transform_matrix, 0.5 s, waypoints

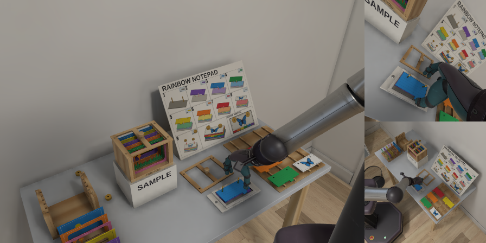R 473 225 72, 2 -2 -100, 78 63 0, 68, tips 15 5 125, 24 88 125, 6 88 125, -10 40 66, -22 39 60. Base. Camera -268 314 811, 81 10 -57, 12 -99 -1
matrix: -0.629 0.777 0.016 0.473 0.777 0.629 -0.019 0.225 -0.025 0.000 -1.000 0.072; gripper: 0.068; thumb: 0.015 0.005 0.125; index: 0.024 0.088 0.125; middle: 0.006 0.088 0.125; ring: -0.010 0.040 0.066; little: -0.022 0.039 0.060
base: 0.000 0.000 0.000

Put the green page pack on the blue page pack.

matrix: -0.644 0.765 -0.002 0.549 0.765 0.644 -0.002 0.059 -0.001 -0.003 -1.000 0.076; gripper: 0.067; thumb: 0.015 0.006 0.125; index: 0.024 0.089 0.125; little: -0.021 0.039 0.060
